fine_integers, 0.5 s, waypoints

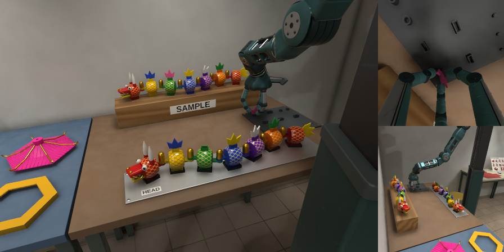R 511 126 813, 0 0 -100, -83 55 0, 25, tips 0 -20 152, 18 10 152, -18 11 153. Base. Camera -329 230 1187, 86 18 -47, 18 -98 -5
51144,12638,81323,14884,-27662,57,2498,0,-2042,15236,1813,1047,15242,-1820,1051,15253,0,0,0

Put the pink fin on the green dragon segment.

51138,12636,81330,14886,-27661,58,822,0,-1131,15240,1092,619,15255,-1011,572,15267,0,0,1
